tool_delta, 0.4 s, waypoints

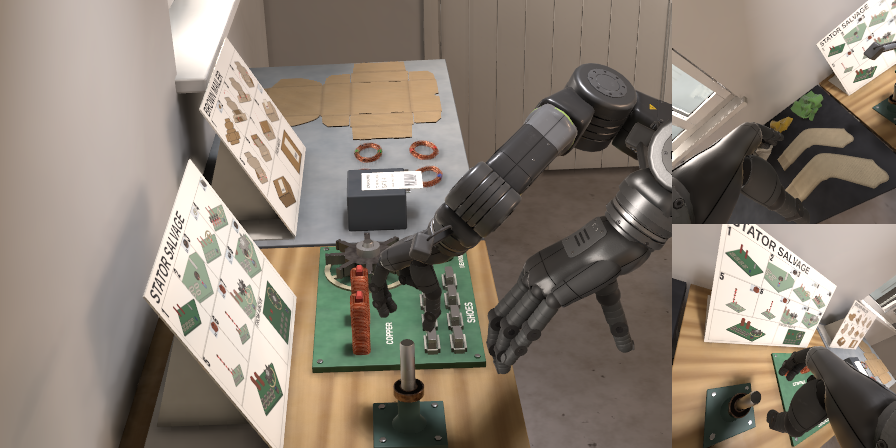R 54 772 1241, -1 100 1, -77 -2 64, 52, tips 15 13 124, 24 80 125, 6 80 125, -10 40 66, -21 39 59. L 183 579 864, 1 100 0, 100 -1 2, 96, tips 15 12 123, 21 -106 124, 4 -106 125, -13 -107 122, -28 -104 102. Base. Camera 939, -2 45 89, 100 5 0

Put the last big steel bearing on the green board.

R527481502502500502501t500500500i500500500m500500500r500500500l500500500 L500500500500500500500 B500500500
